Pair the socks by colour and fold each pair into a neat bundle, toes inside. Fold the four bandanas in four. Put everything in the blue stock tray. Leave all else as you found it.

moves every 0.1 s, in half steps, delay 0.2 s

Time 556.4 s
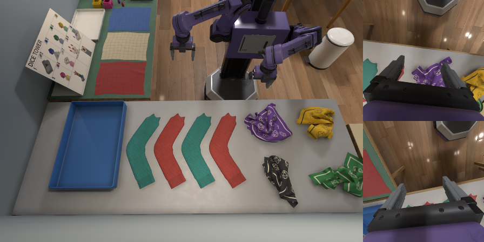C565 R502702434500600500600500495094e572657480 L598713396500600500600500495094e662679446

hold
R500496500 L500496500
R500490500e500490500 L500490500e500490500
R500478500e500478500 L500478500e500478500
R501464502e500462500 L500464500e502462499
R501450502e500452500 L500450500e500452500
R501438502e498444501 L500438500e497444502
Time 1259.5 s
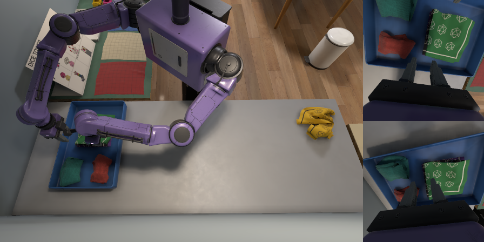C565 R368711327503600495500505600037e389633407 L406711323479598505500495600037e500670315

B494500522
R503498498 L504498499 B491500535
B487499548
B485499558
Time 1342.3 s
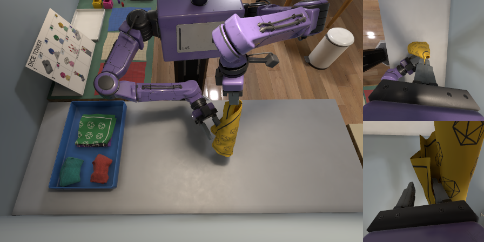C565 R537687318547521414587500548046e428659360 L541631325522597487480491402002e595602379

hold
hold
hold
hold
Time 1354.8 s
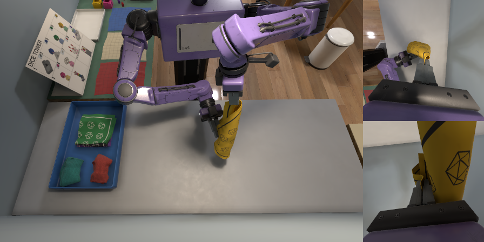C565 R540697321529521407595500530006e444666357 L541631325522597487480491402002e595602379

hold
hold
hold
hold
hold
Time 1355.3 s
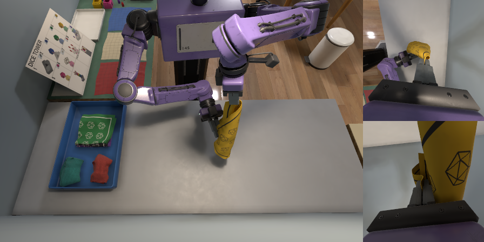C565 R540697321529521407595500530006e444666357 L541631325522597487480491402002e595602379

hold
hold
hold
hold
hold
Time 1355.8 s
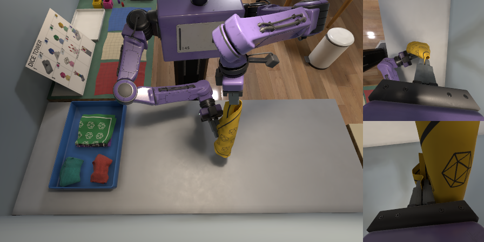C565 R540697321529521407595500530006e444666357 L541631325522597487480491402002e595602379

hold
hold
hold
hold
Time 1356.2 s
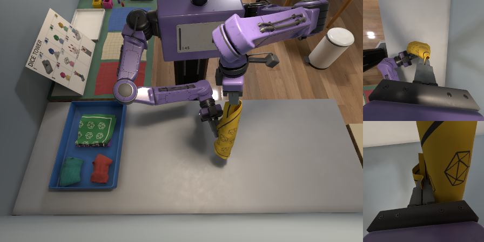C565 R540697321529521407595500530006e444666357 L541631325522597487480491402002e595602379

hold
hold
hold
hold
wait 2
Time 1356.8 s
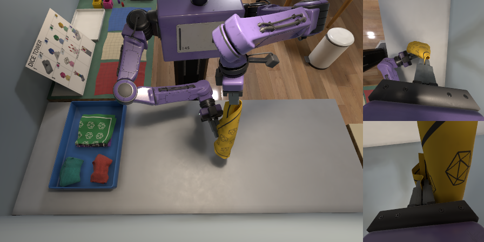C565 R540697321529521407595500530006e444666357 L541631325522597487480491402002e595602379

hold
hold
hold
hold
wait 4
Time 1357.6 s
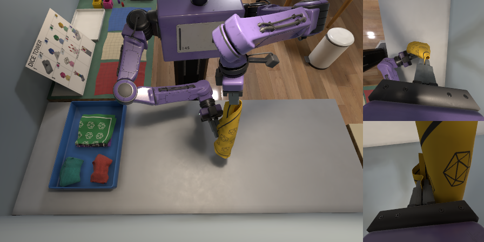C565 R540697321529521407595500530006e444666357 L541631325522597487480491402002e595602379

hold
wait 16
R500500500500500500503
hold
R500500500500500500508
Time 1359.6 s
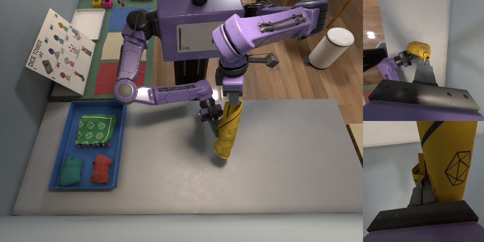C565 R540697321529521407595500530006e444666357 L541631325522597487480491402002e595602379

hold
hold
hold
hold
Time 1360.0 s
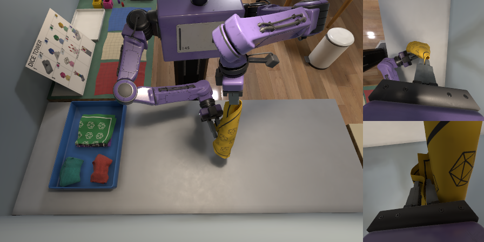C565 R540697321529521407595500530017e444666357 L541631325522597487480491402002e595602379

hold
hold
hold
R498500504
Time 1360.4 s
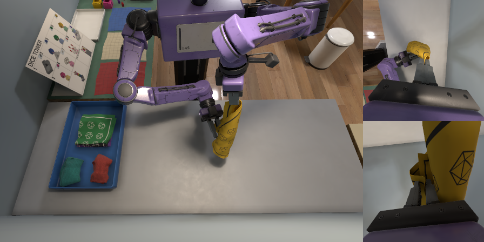C565 R540697321529521407595500530017e444666357 L541631325522597487480491402002e595602379

R497500509
R496500512
R496500512
R497500509
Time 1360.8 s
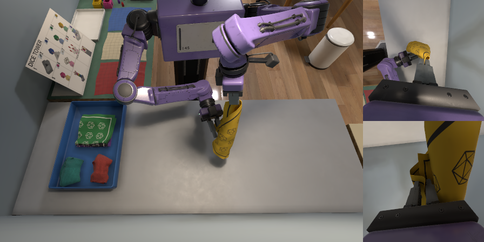C565 R540697321529521407595500530017e444666357 L541631325522597487480491402002e595602379

hold
hold
hold
hold
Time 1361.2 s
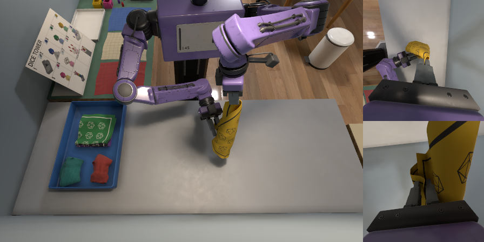C565 R540697323529521407595500530017e444666357 L541631325522597487480491402002e595602379

hold
hold
hold
hold
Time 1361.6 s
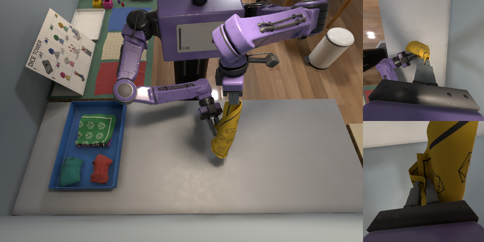C565 R540697323529521407595500530017e444666357 L541631325522597487480491402002e595602379

hold
hold
R500500500500500500495
hold
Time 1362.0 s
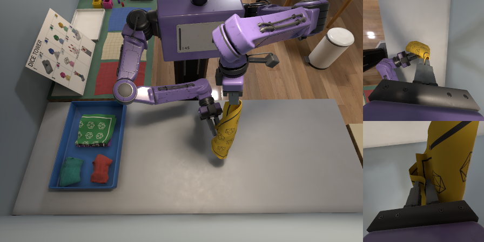C565 R540697323529521407595500530017e444666357 L541631325522597487480491402002e595602379

hold
hold
R500500500500500500497
hold
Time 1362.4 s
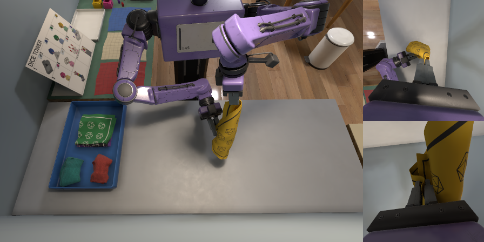C565 R540697323529521407595500530012e444666357 L541631325522597487480491402002e595602379

hold
hold
R500498500500500500497
hold
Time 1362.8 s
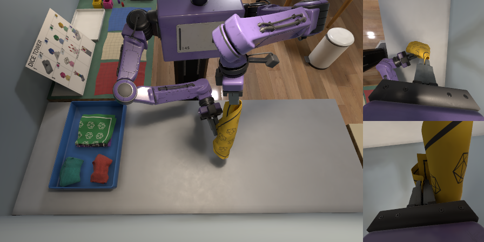C565 R540697323529521407595500530008e444666357 L541631325522597487480491402002e595602379

hold
hold
hold
hold
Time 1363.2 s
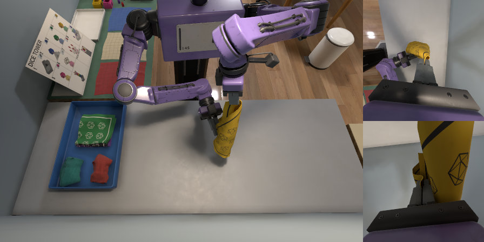C565 R540697323529521407595500530006e444666357 L541631325522597487480491402002e595602379

hold
hold
hold
hold
